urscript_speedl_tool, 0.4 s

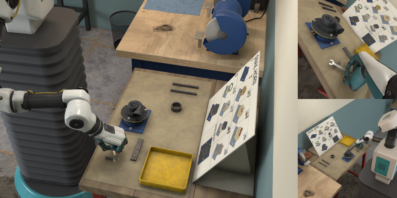R -120 991 883, -2 100 0, 98 2 19, 0, tips 18 36 106, 19 54 108, 6 45 62, -10 43 56, -22 42 51. Base. Camera 1010, 0 65 76, 100 0 0

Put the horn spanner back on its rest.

speedl(in_tool([0.005, -0.008, 0.006, -0.05, 0.03, 0.74]), a=5)
rq_move(255)
set_thumb([0.000, 0.000, 0.000])
set_index([0.000, 0.000, 0.000])
set_middle([0.000, 0.000, 0.000])
set_ring([0.000, 0.000, 0.000])
set_little([0.000, 0.000, 0.000])
set_base([0.000, 0.000, 0.000])
